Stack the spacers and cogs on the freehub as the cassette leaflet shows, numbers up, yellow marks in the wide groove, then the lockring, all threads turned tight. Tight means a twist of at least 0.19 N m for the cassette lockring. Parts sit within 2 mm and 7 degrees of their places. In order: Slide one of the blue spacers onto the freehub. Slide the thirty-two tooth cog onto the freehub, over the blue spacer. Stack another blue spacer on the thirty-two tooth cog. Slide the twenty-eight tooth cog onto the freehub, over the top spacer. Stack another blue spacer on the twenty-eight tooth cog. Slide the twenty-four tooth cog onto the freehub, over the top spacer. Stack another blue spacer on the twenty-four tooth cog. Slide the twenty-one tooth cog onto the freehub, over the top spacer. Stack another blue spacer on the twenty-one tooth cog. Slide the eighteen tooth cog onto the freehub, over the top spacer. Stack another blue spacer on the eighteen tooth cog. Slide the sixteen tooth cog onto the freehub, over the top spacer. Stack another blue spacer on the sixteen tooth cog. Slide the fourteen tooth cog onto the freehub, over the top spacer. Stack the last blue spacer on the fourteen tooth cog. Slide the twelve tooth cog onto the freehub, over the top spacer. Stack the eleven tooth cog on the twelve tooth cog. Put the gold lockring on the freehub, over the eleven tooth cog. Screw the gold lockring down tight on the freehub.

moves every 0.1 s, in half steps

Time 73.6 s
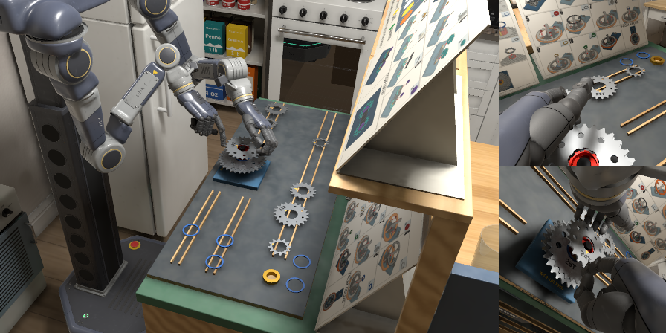C537 R476695542489597480591501458000t533578594i529609621m506540564r490537559l478537554e411695527 L508699532477584452413504548000t564404579i523419605m505416611r487422606l468432591e461689632

Ri501514493 L486500500
R499498496500500498500 L486498500500498500500
R499498494500496498500i501513494 L488500500500496500500
R500500498500500498500 L488500498500500500500
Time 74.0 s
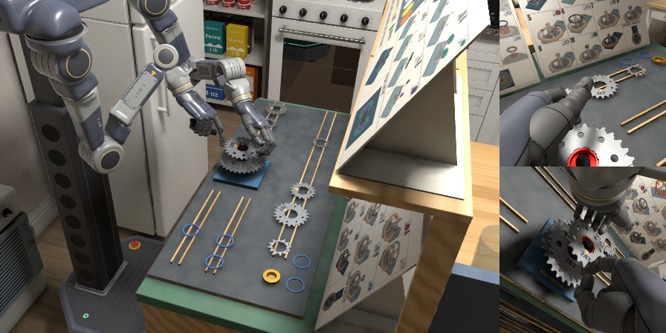C537 R475695542490597480591501459000t533578594i529609621m506540564r490537559l478537554e410695526 L507699533478584451412504547000t564404579i523419605m505416611r487422606l468432591e459690632

R501502504498508498500 L488498496498508500500
R503504506499508496500 L488498496498508498500
R502504502499504494500 L490498501499502496500
R499504496499498492500i501513495 L490500499499498494500
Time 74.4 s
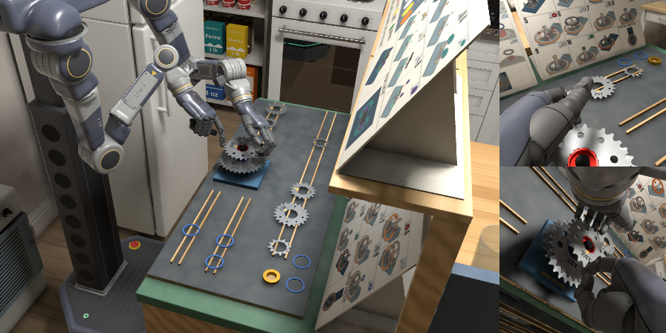C537 R475696543492597479590498456000t533578594i528609621m506540564r490537559l478537554e410695526 L507699533478584451413506549000t564404579i523419605m505415611r487422606l468432591e458690632

R499504490499494492500 L490500497499494494500
R499504492 L488500496499496494500
R502504496501502496500i502514493 L490500499501502496500e494500503
R504504501501504496500 Lm501511498e501498506
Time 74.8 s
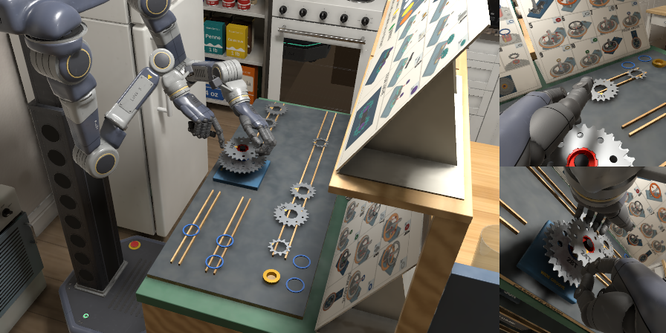C537 R475697542496598479591495458000t533578594i529610622m506540564r490537559l478537554e408696522 L507699532483585450413510548000t564404579i523419605m505415611r487422606l468432591e456691632

hold
hold
Ri501515493
hold
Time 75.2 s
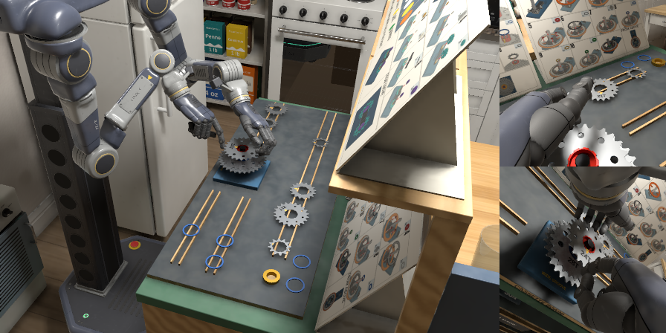C537 R475698543496598479590494458000t533578594i529609622m506540564r490537559l478537554e407696522 L507699533482585451413510548000t564404579i523419605m505416611r487422606l468432591e456691632

R502504496 L490504499
R502512496 L490514499
R502514496 L490518497
R502514496 L490516497
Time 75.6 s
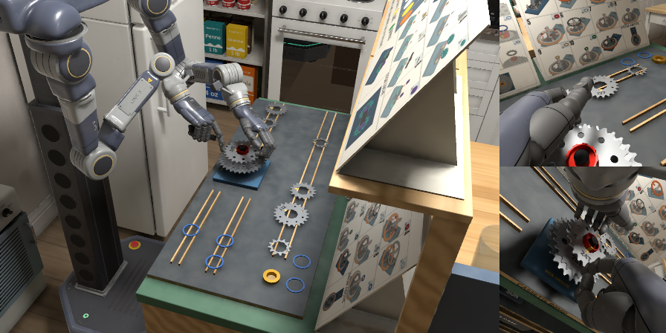C537 R475700543496598479591494458000t533578594i529610622m506540564r490537559l478537554e406696520 L507702533482585451413510548000t564404579i523419605m505416611r487422606l468432591e454692632

R498508498 L494510497
R494502499 L499502496
R490498501i500514493 L504500497
R486498502 L509498495m500508498
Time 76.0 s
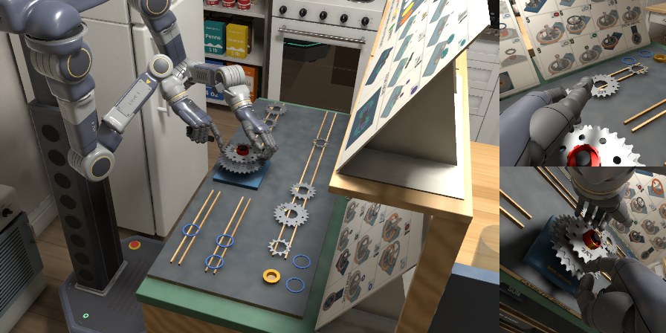C537 R473701543496598479590494458000t533578594i529617618m506540564r490537559l478537554e405696519 L509703532482585451413509548000t564404579i523419605m505421610r487422606l468432591e455691632

R484496502i500508496 L511496495m499505498
R486496500 L508496497m499504499r499499500
R490498487i500496502 L506482499m500496501
R494500467502498498500i500491504 L502466498m500492502
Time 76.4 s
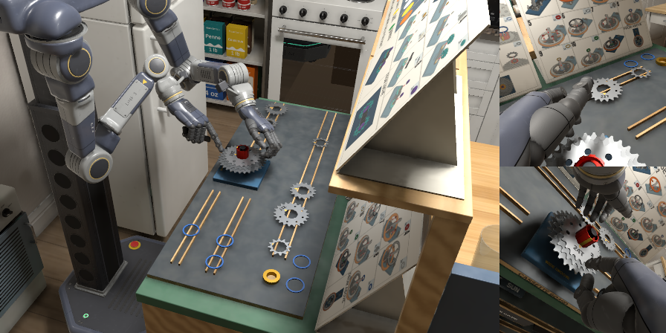C537 R471701541497598479590494457000t533578594i529621617m506540564r490537559l478537554e404696517 L511700532482585451413509548000t564404579i523419605m505424610r486421606l468432591e459690632

R498504439506496499500i500489505 L509456493500500498500m500491502
R499508411508496499500i500492503 L522456487504498499500
R499510397508494499500i500495502 L544474473508496497500e584462487
R500510393510494497500e433486437 L566500460513494496500e590454471
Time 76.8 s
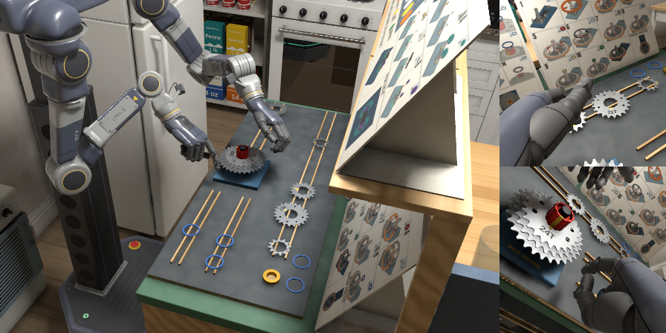C537 R471703522498599485592496461000t533578594i529611621m506540564r490537559l478537554e394695505 L518694527484588455412508547000t564404579i523419605m505416611r486421606l468432591e473684631

R500510393510494497500e432480447 L581514452517494494500e584452456
R499508395508494497500e436478466 L585518450517494494500e576450445
R499508395508494497500e443482487 L583518450515492494500r501500500e564450440
R499510397510494497500e457488505 L582518454515492494500e554450436
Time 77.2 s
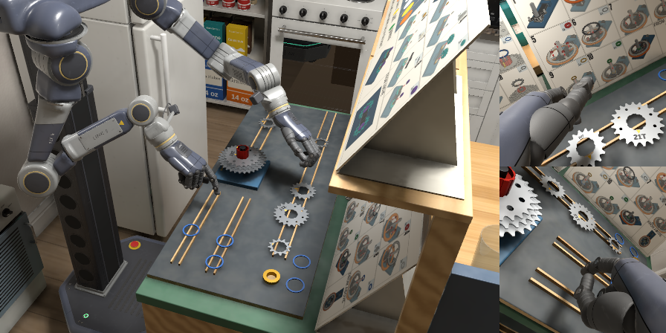C537 R472705498500600492594498465000t533578594i529610621m506540564r490537559l478537554e381691497 L538698517489593466410505544000t564404579i523419605m505416611r487421606l468432591e490673619

R501510397510496497500e478496517 L569514462513494494500
R501510399508496497500 L550512474509496495500
R500506419506494497500 L526508487504496497500
R499504443504496499500 L508504499502498498500
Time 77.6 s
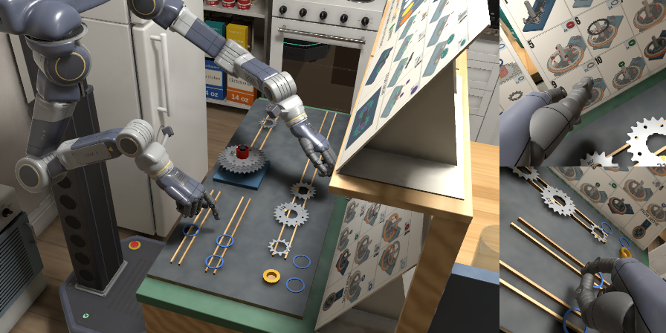C537 R473707478502600499595498468000t533578594i529610621m506540564r490537559l478537554e379692502 L547700511492595471409505541000t564404579i523419605m505416611r487421606l468432591e496666610

R498502469502498498500
R499500492 L498498504
R498500500
hold
hold
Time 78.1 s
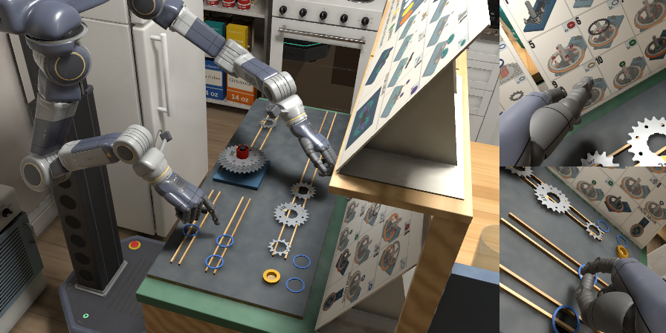C537 R473708475502600500595498469000t533578594i529610621m506540564r490537559l478537554e382693504 L547700512492596471409505541000t564404579i523419605m505416611r487421606l468432591e496666609

hold
hold
R499498504 L499500504
hold
L498500504
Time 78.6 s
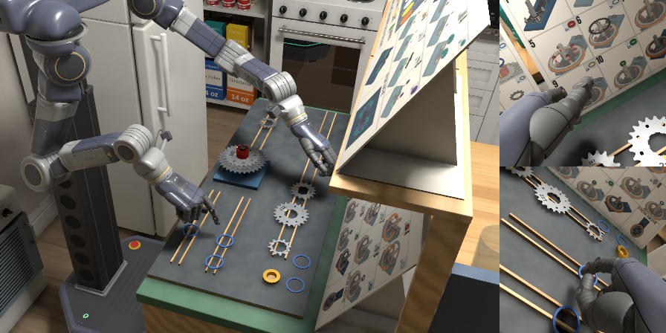C537 R473708476502600500595498469000t533578594i529610621m506540564r490537559l478537554e382693504 L547701512492596471409505541000t564404579i523419605m505416611r487421606l468432591e496666610

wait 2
Rt500499501i499500500
Rt499490512i498499501m500498507
Rt495463528i497497502m499503529r500501501l500500501
Rt491437531i496495503m500526553l500501502
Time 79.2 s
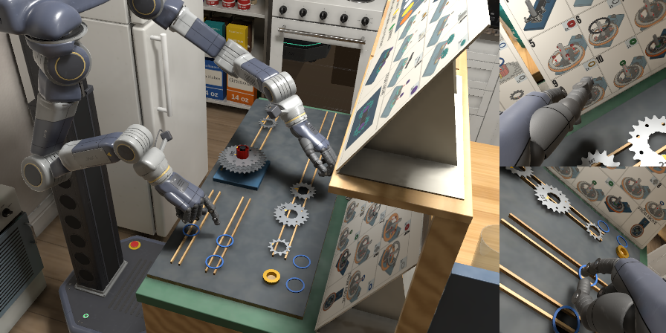C537 R473708476502600500595498469000t532568606i527609622m505538573r490537559l478537554e382693504 L547701512492596471409505541000t564404579i523419605m505416611r487421606l468432591e496666610

Rt487429520i496496502m501559553r500501504l501501503
Rt486442504m501556533r500501505l501501504
Rt490468497l501500502
Rt495483496m500519500l500500501
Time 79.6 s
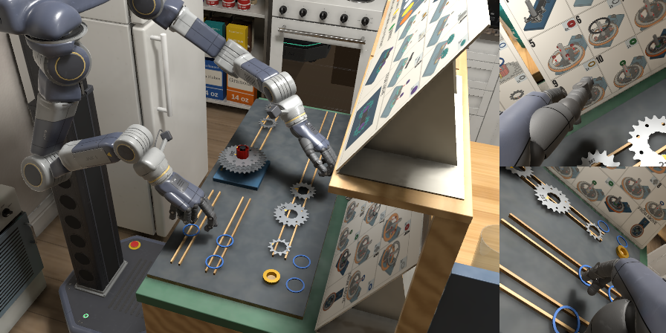C537 R473708476502600500595498469091t517495625i524605624m506595626r490539564l479538558e382693504 L547701512492596471409505541000t564404579i523419605m505416611r487421606l468432591e496666610

Rm500511499r500501501l500501501
Rt499504500i500492501m500496499r500501502
Rt499512501i500484501m500489499
Rt500513501i500485501m500488500
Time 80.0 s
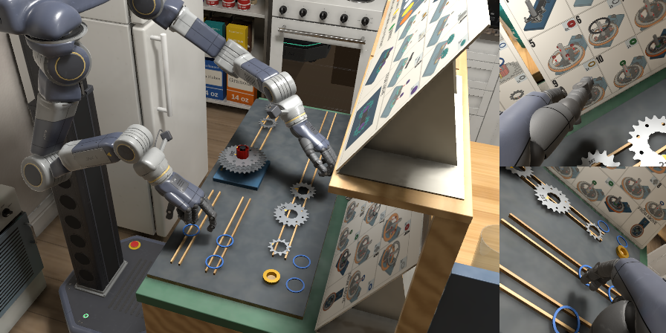C537 R473708476502600500595498469088t515495624i523597625m506597625r490540566l479539559e382693504 L547701512492596471409505541000t564404579i523419605m505416611r487421606l468432591e496666610

Rt500512500i500487500m500488500
Rt500511500i500494500m500495500
Rt500505500i500495500m500495500
Rt500504500m500496500
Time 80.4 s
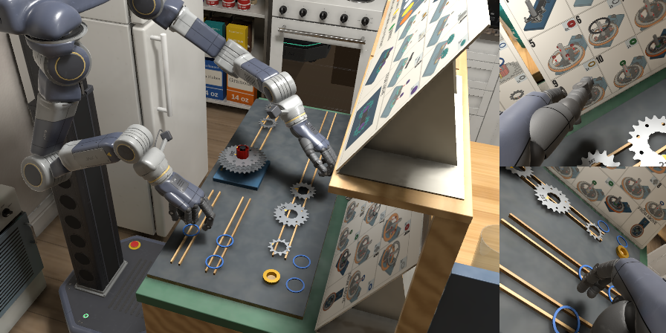C537 R473708476502600500595498469063t515508625i523585625m506587625r490540566l479539559e382693504 L547701512492596471409505541000t564404579i523419605m505416611r487421606l468432591e496666610

Rt500502500i500498500m500497500r500500499
Rm500497500r499500500
Rt500502500i500498500
R498502502t500507500i500496500m500496500r500501498l500500499
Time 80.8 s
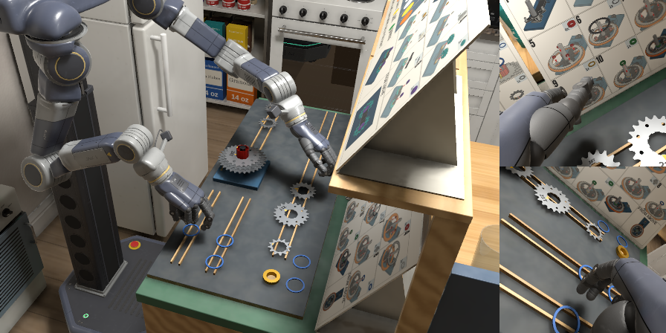C537 R473708476502600500595498469058t515510625i523583625m506584625r490540566l479539559e382693504 L547701512492596471409505541000t564404579i523419605m505416611r487421606l468432591e496666610

R498514504500500502500t500501500i501500500m501500500r500501500l501500500
R498524504t500502500i500498500m500497500
R498526502t500502500i500498500m500498500
R498524502t500501500i500499500m500498500l500500501
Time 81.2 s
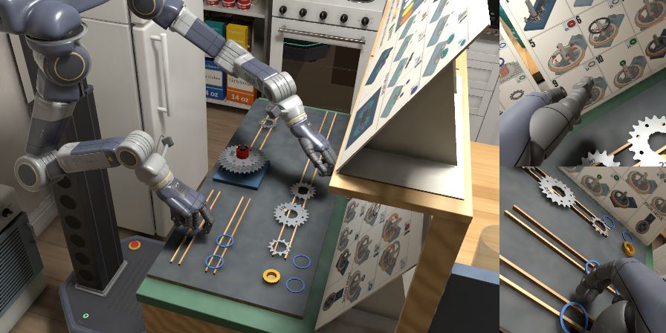C537 R473713476501600500595499469052t515514625i524580625m506581625r490541566l479539559e379692503 L547701512492596471409505541000t564404579i523419605m505416611r487421606l468432591e496666610

R498516502t500504500i500498500m500498500l499500500
R498508500t500499500i500501500m501500500
R498504502
Ri500501500m500501500l501500500
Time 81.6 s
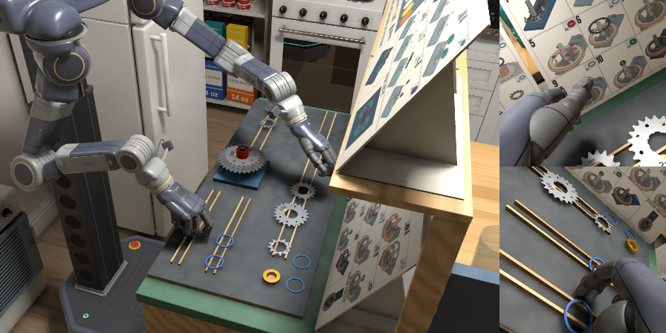C537 R473715476501600500595499469052t515514625i524580625m507580625r490541566l478539559e377691502 L547701512492596471409505541000t564404579i523419605m505416611r487421606l468432591e496666610

hold
Rt500504500i500496500m499496500
Rt500505500i500495500m500495500
Rt500505500i500495500m500495500
Rt500505500i500495500m500495500
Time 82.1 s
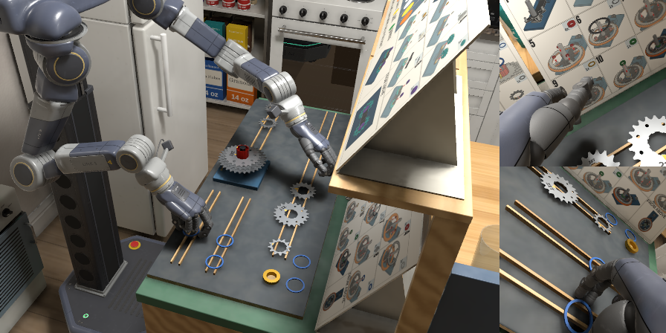C537 R473715476501600500595499469044t515518625i524576625m506576625r490541566l479539560e377691502 L547701512492596471409505541000t564404579i523419605m505416611r487421606l468432591e496666610

Rt500504500i500495500m500495500
Rt500504500i500495500m500495500
Rt500499500i500495500m501500500
Rt500502500i500499500m500499500
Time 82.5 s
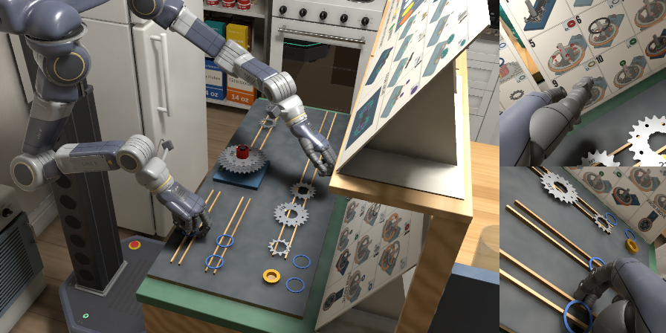C537 R473715476501600500595499469038t515520625i524572625m506572626r490541566l479539560e377691502 L547701512492596471409505541000t564404579i523419605m505416611r487421606l468432591e496666610

Rt500507499i500498500m500497499r500500499l500500499
Rt501512498i499497499m499495499r500500497l500500497
R498496502t501513497i499495499m500494498
R500484502r500500497
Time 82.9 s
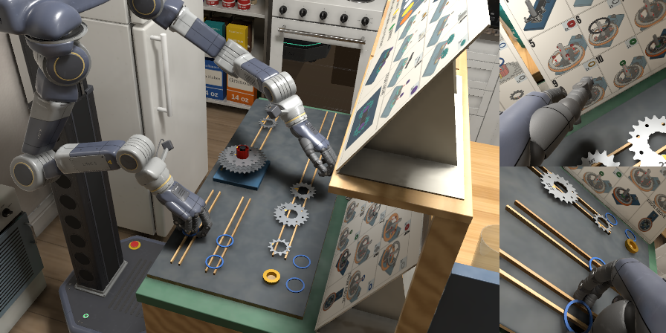C537 R473714476501600500595499469036t515522624i524572625m506573625r490541564l479539557e377691502 L547701512492596471409505541000t564404579i523419605m505416611r487421606l468432591e496666610

R503472508t501512498i499493499m500492498r500500497l501501498
R514466530l501501498
R525464554r500500497l501501498
R537464575r500500497l500500498
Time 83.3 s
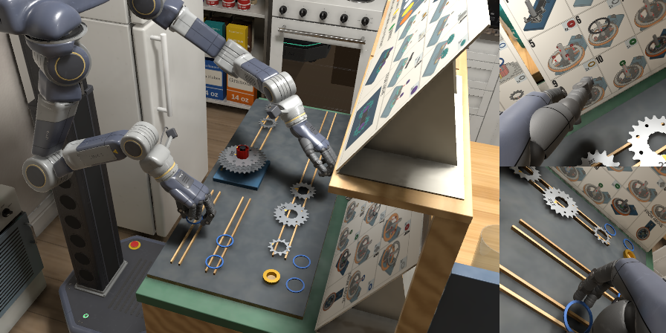C537 R476708482501600500595499469036t515521625i523571626m506571625r490541561l479540555e384693505 L547701512492596471409505541000t564404579i523419605m505416611r487421606l468432591e496666610

R541464586
R543462588t500513497m500494498r500501497l500500498
R545462588
R545464588
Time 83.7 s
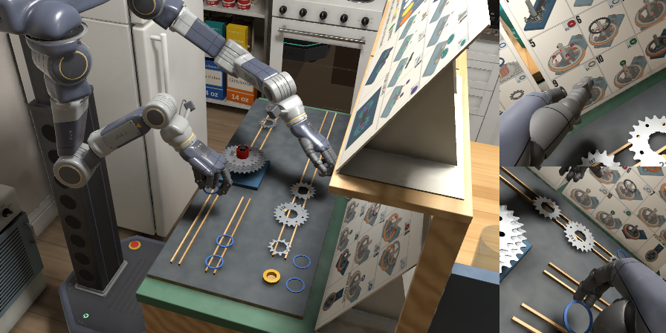C537 R486700501501600500595499469035t515521624i523571626m506572625r490541558l479540553e399696515 L547701512492596471409505541000t564404579i523419605m505416611r487421606l468432591e496666610

R543464588r500501499l500501499e571492576
R543466588
R545470590
R545482588r499501499l500501499
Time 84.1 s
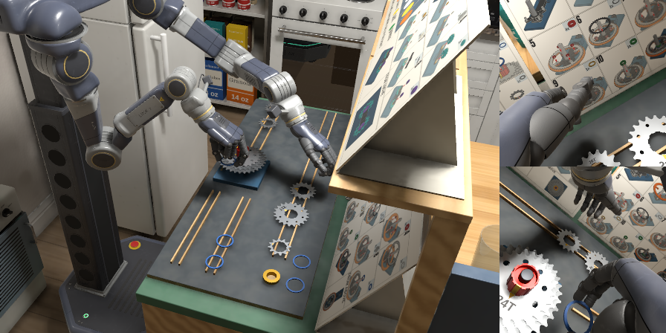C537 R496692521501600500595499469035t515521624i523571626m506572625r490542557l478541552e413693531 L547701512492596471409505541000t564404579i523419605m505416611r487421606l468432591e496666610

R541496586
R532506567
R521510543
R509508521
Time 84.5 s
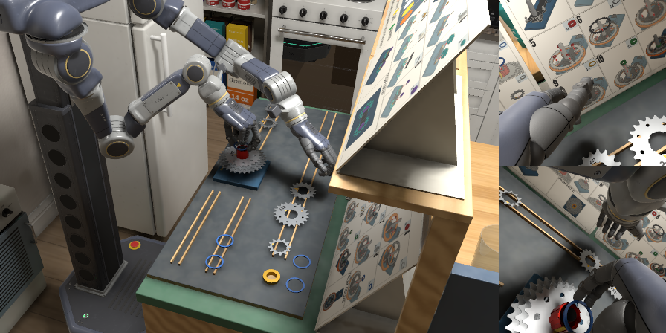C537 R504693536501600500595499469035t515521624i523571626m506572625r489543556l478542551e418691538 L547701512492595471409505541000t564404579i523419605m505416611r487421606l468432591e496666610

hold
hold
hold
hold
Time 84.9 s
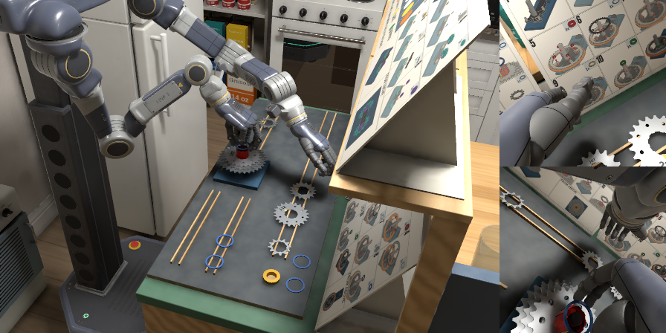C537 R504694537501600500595499469035t515521624i523571626m506572625r489543556l478542551e418691538 L547701512492595471409505541000t564404579i523419605m505416611r487421606l468432591e496666610

hold
R496500498
hold
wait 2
R502502498503500508500
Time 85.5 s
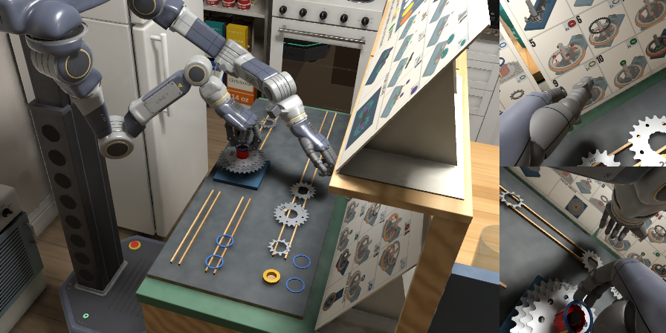C537 R504694536501600500595499469035t515521624i523571626m506572625r489543556l478542551e417691537 L547701512492595471409505541000t564404579i523419605m505416611r487421606l468432591e496666610

R506506499506500517500
R504506501504500513500
R500506500
R496504499 L498498500
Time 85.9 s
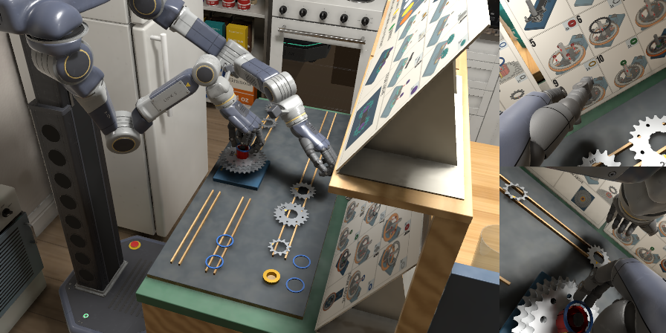C537 R505695537493600503595508469035t515521624i523571626m506572625r489543556l478542551e422689540 L547701512492595471409505541000t564404579i523419605m505416611r487421606l468432591e496666610

R494502501
R494500501e497498506
hold
R496498501499500496500
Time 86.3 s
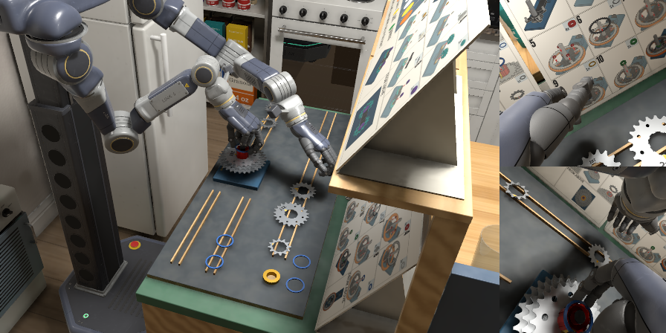C537 R504696537493600503595508469035t515521624i523571626m506572625r489543556l478542551e421689541 L547701512492595471409505541000t564404579i523419605m505416611r487421606l468432591e496666610

R496498501497500492500
R496500499497500490500
R496500499497500492500
R496500499497500494500
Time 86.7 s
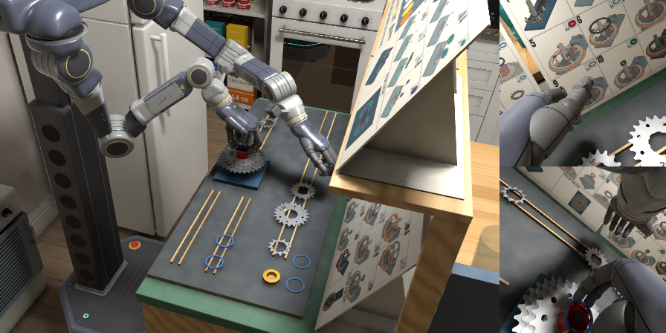C537 R504696537499600500595501469035t515521624i523571626m506572625r489543556l478542551e417691538 L547701512492595471409505541000t564404579i523419605m505416611r487421606l468432591e496666610

R498500500
hold
R498500500500500498500
hold
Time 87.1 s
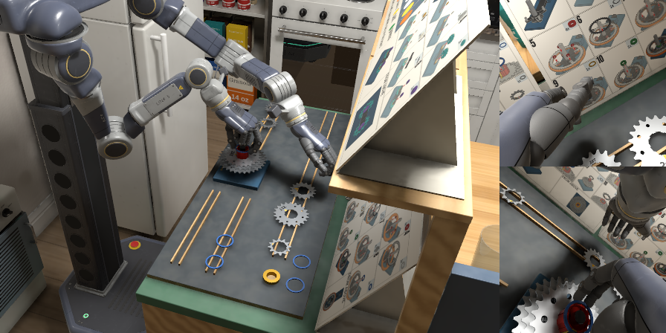C537 R504696537501600500595499469035t515521624i523571626m506572625r489543556l478542551e416691537 L547701512492595471409505541000t564404579i523419605m505416611r487421606l468432591e496666610

hold
R498508500
R498518500
R498520500
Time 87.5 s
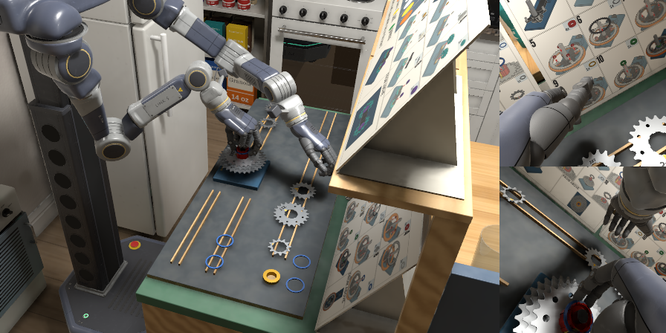C537 R504697537501600500595499469035t515521624i523571626m506572625r489543556l478542551e415692536 L547701512492595471409505541000t564404579i523419605m505416611r487421606l468432591e496666610

R498514500t501509499i499495499m500495499
R498506500t500503500i500498500m500498500
Rt500499500i500501500m500501500
Rt500498500i500502500m500502500
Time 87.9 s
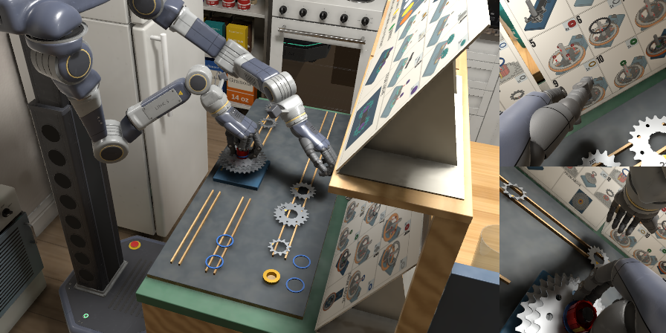C537 R505700537501600500595499469037t514520625i524571626m506572626r489543556l478542551e414692535 L547701512492595471409505541000t564404579i523419605m505416611r487421606l468432591e496666610

Rt500497500i500504500m500504500
Rt500496500i500505500m500504500
Ri500505500r500500503l501498502
Rr500499504l500499503
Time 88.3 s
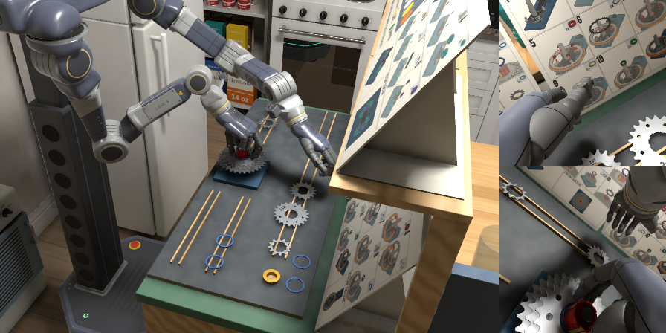C537 R505700537501600500595499469046t514516625i524576626m506577626r489543556l478542551e414692535 L547701512492595471409505541000t564404579i523419605m505416611r487421606l468432591e496666610

Rt501500500r500498507l501498506
Rr500499504l500499503
R496496499r500501504l501498503
R496480499r500500502l501499503
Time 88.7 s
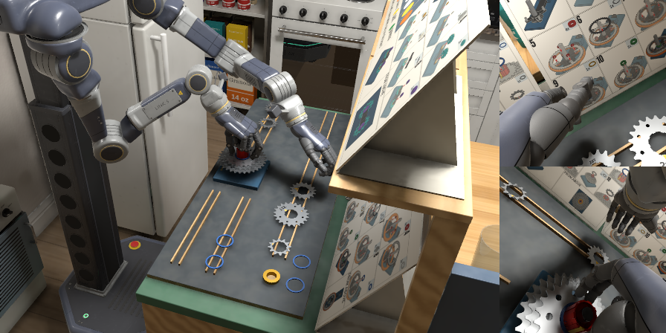C537 R504700536501600500595499469047t515516625i524578626m506577626r490541563l478539556e414692535 L547701512492595471409505541000t564404579i523419605m505416611r487421606l468432591e496666610

R498462500r500500502
R500454500
R499460496r500499501l500500501 L496500498
R497486477r500499501 L494504487
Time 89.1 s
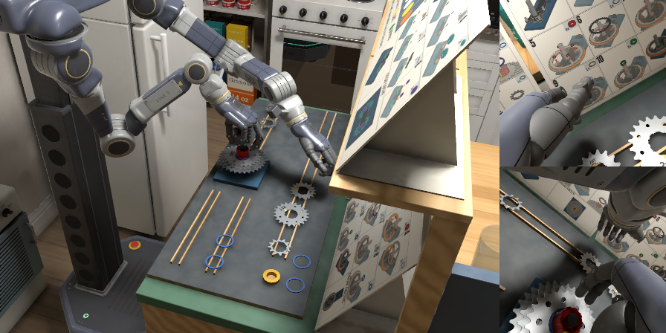C537 R504691536501600500595499469047t515516625i524578626m506577626r490541565l479539559e419690539 L547701512492595471409505541000t564404579i523419605m505416611r487421606l468432591e496666610

R498512455500502500500 L488512470
R497530429502502498500r500500501 L480520449
R497540411502502496500 L475528430
R498544405502504498500e482514467 L473532424
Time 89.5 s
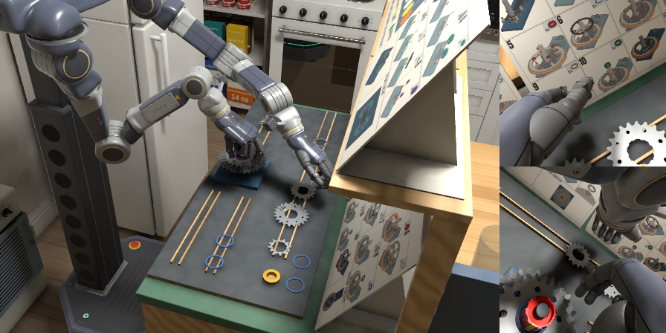C537 R505697522502600501595498468047t515516625i524578626m506577626r490540566l478539559e416693532 L544705502492596472409505542000t564404579i523419605m505416611r487421606l468432591e495666601

R498542405502504498500e487508474 L473530428
R498542407502502496500e489508474 L479522447
R497540411502502496500e493506479 L486514466
R499532431 L492506485
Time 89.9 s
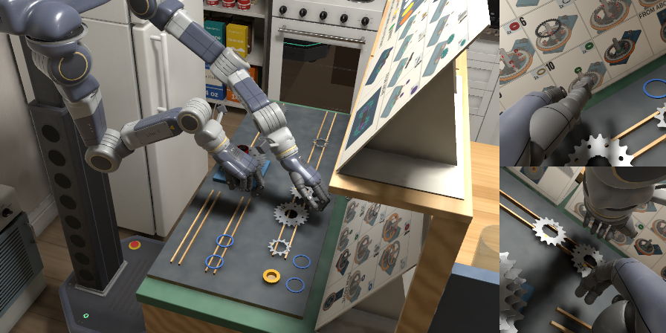C537 R505707501504600503594498466047t515516625i524578626m506577626r490540566l478539559e414694527 L540711489492596472409505541000t564404579i523419605m505416611r487421606l468432591e494664590

R500520456500502498500
R499510480 L498500502
R497502496
hold
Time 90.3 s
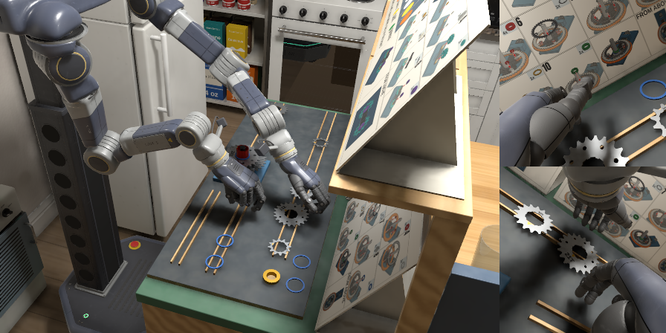C537 R505710495504600503594497465047t515516625i523578626m506577626r490540566l478539559e413695526 L540711488492596471409505541000t564404579i523419605m505416611r487421606l468432591e493664589

hold
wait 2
R500498502
R499498504
hold
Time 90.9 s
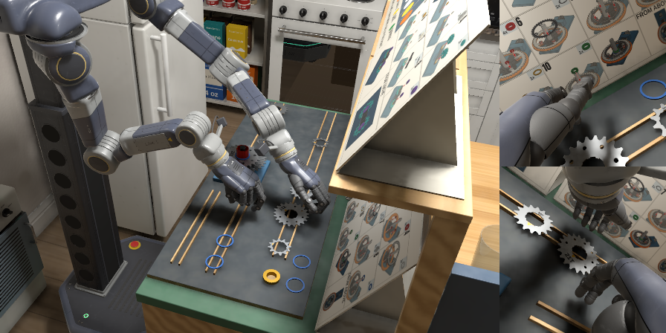C537 R505709495504600503594497465047t515516625i523578626m506577626r490540566l478539559e413695526 L540711488492596471409505541000t564404579i523419605m505416611r487421606l468432591e493664589

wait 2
Rt504502500i500503500m500501500
Rt530517498i501519499m500512502r500499505l500500502
Rt550539486i502539491m500534501r499509534l500500514
Rt549559468i503557475m499557491r494551554l492523541
